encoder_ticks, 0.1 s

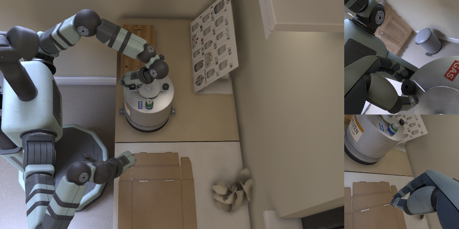R joints 159 78 68 133 78 -26 -60, 360 -265 1047, 0 0 -100, 83 56 0, 0, tips 13 37 104, 14 46 105, 5 37 57, -8 35 50. L joints 140 -5 24 77 -28 -104 -141, 421 65 1026, -1 2 -100, 96 -28 -2, 37, tips 11 -15 104, 21 -64 105, 5 -65 104, -8 -35 50. Torso joints 653. Base. Camera 372 -599 2264, 14 38 -91, 99 -14 9
3858,2935,2817,3559,2936,1752,1366,0,13,37,104,14,46,105,5,37,57,-8,35,50,3637,1991,2325,2922,1730,869,449,37,11,-15,104,21,-64,105,5,-65,104,-8,-35,50,653,0,0,2048

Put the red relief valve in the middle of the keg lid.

3859,2934,2818,3560,2935,1752,1368,0,13,39,103,14,44,104,5,37,57,-8,35,50,3658,2020,2326,2931,1735,854,458,49,12,-9,105,20,-70,105,5,-71,106,-8,-34,54,653,0,0,2048
